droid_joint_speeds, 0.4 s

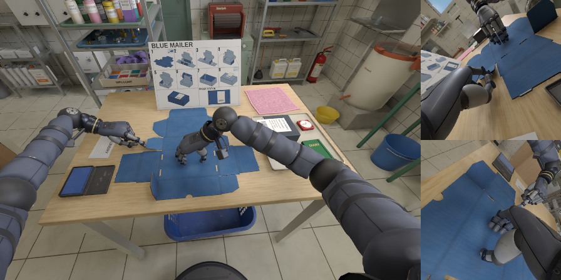R joints 54 22 -61 94 72 -70 -34, 498 28 17, 9 1 -100, -1 100 1, 46, tips 14 16 124, 20 78 125, 4 77 125, -12 78 122, -28 80 110. L joints 57 36 -47 43 113 -88 -95, 602 271 1, 1 -33 -94, -1 94 -33, 0, tips 33 -78 94, 28 -101 124, 6 -40 64, -10 -38 59, -22 -37 54. Torso joints 675. Base. Camera 126 -5 535, 67 -6 -74, -8 -100 0

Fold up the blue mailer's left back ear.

[0.00, -0.01, 0.00, 0.00, 0.00, 0.00, 0.00, 0.68, 0.000, 0.000, 0.000, 0.000, 0.000, 0.000, 0.000, 0.000, 0.000, 0.000, 0.000, 0.000, 0.000, 0.000, 0.000, 0.02, 0.01, -0.06, 0.54, -0.17, 0.20, 0.52, 1.00, 0.000, 0.000, 0.000, 0.002, -0.007, -0.002, 0.000, 0.000, 0.000, 0.000, 0.000, 0.000, 0.000, 0.000, 0.000, 0.000, 0.000, 0.000, 0.000]
